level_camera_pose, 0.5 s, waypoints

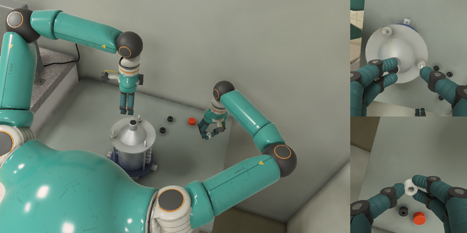R 247 899 730, 0 100 0, -98 0 -19, 8, tips 0 -13 145, 12 13 146, -12 13 146. L -64 715 676, 0 100 0, 5 0 100, 30, tips 0 24 145, 12 -23 146, -12 -23 146. Base. Camera 999, 9 74 67, 99 -12 0
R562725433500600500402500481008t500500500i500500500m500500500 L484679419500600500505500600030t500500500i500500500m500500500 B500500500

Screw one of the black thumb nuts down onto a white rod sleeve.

R540709421500600500404500472000t500507497i500495498m500493497 L504687439500600500499500600030t500499500 B499500500
